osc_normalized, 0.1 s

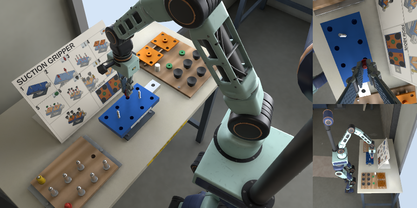R 475 -35 940, 0 0 -100, 99 -15 0, 11. Base. Camera 43 483 1794, 29 -50 -82, -86 -51 0

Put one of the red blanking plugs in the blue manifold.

[0.002, 0.001, -0.007, 0.000, 0.000, 0.000, 1.00, 0.000, 0.000, 0.000]
